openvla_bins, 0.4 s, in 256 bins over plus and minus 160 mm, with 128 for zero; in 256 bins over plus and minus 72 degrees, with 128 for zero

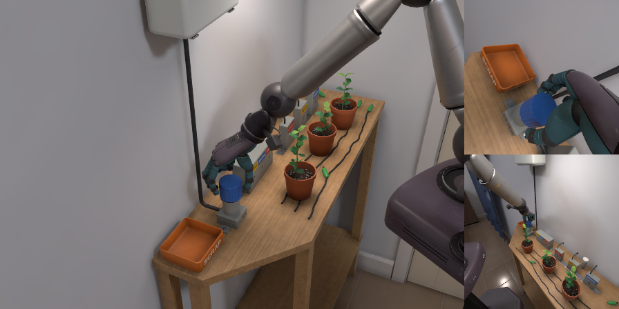R -2 73 1161, 5 81 59, -99 11 -7, 58, tips 15 10 125, 24 83 125, 7 83 125, -10 40 67, -21 39 59. Camera 851, -4 -81 -59

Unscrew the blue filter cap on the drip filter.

128 127 129 129 156 149 156 128 128 128 128 128 128 128 128 128 128 128 128 128 128 128
